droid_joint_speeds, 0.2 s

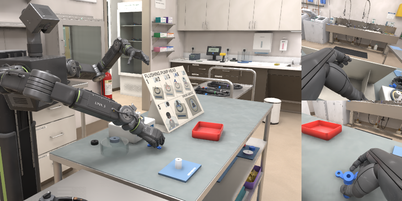R joints 97 33 -122 82 74 -16 81, 653 -87 916, 3 58 -81, 100 -5 0, 22, tips 13 15 104, 13 63 105, 5 37 59, -9 34 51, -18 33 47. L joints 8 75 28 122 95 -63 59, 455 301 1200, 26 -75 -61, -96 -23 -14, 81, tips 13 10 103, 18 -89 104, 3 -89 105, -11 -90 102, -24 -88 86. Torso joints 703. Base. Camera 898 -1101 1345, -25 94 -24, 97 26 1

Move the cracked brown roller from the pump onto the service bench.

[0.07, 0.05, -0.03, 0.03, 0.17, 0.00, -0.15, 0.72, 0.000, 0.000, 0.000, 0.000, -0.004, 0.005, 0.000, -0.001, 0.006, 0.001, -0.008, 0.011, 0.001, -0.002, 0.005, 0.00, 0.00, 0.00, 0.00, 0.00, 0.00, 0.00, 0.00, 0.000, 0.000, 0.000, 0.000, 0.000, 0.000, 0.000, 0.000, 0.000, 0.000, 0.000, 0.000, 0.000, 0.000, 0.000, 0.000, 0.000, 0.000, 0.00]
